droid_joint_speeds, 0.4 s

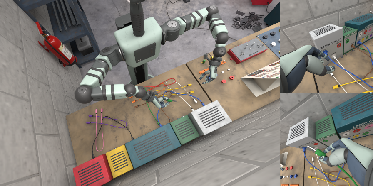R joints 112 45 71 130 34 17 50, 446 2 297, 2 94 -34, 76 -24 -61, 2, tips 13 30 104, 14 52 105, 6 38 52, -8 37 46. L joints 93 96 90 123 44 -13 -49, 415 290 253, -5 -59 -81, -100 9 0, 12, tips 12 -22 104, 13 -57 106, 5 -36 62, -8 -34 55. Torso joints 793. Base. Camera 621 -200 1092, -35 8 -93, 41 91 -8

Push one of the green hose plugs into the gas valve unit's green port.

[-0.10, -1.28, -0.14, -0.64, 0.87, 0.17, 1.88, 1.00, 0.000, 0.000, 0.000, 0.000, 0.000, 0.000, 0.000, 0.000, 0.000, 0.000, 0.000, 0.000, 0.01, 0.00, 0.01, 0.01, 0.01, 0.00, 0.01, 0.86, 0.000, 0.000, 0.000, 0.000, 0.000, 0.000, 0.000, 0.000, 0.000, 0.000, 0.000, 0.000, -0.004, 0.000, 0.000, 0.000]
